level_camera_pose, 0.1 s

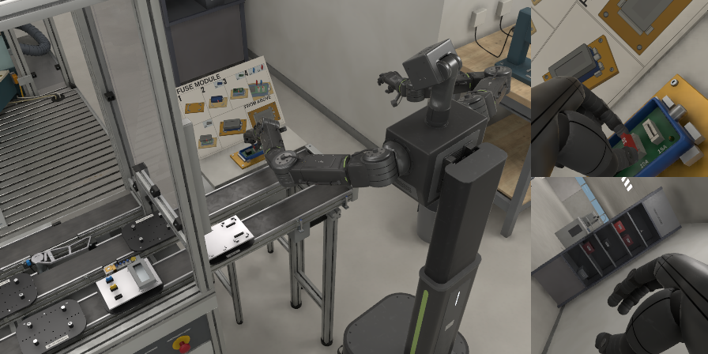R 407 1230 1884, -12 77 62, -52 -58 63, 26, tips 13 20 104, 20 58 105, 5 59 105, -8 33 55, -18 33 50. L -120 1377 1721, -11 99 5, 53 10 -84, 4, tips 12 -28 104, 13 -53 105, 5 -38 53, -9 -36 47, -18 -35 43. Base. Camera 1420, -4 67 74, 100 6 0
R602807721488577562448442563026t500500500i500500500m500500500r500500500l500500500 L470844680489599505553510416004t500500500i500500500m500500500r500500500l500500500 B500500500

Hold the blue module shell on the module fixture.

R602808721488578562448442563026l500500499 L470847680488599505553511416000t505467482i507535480
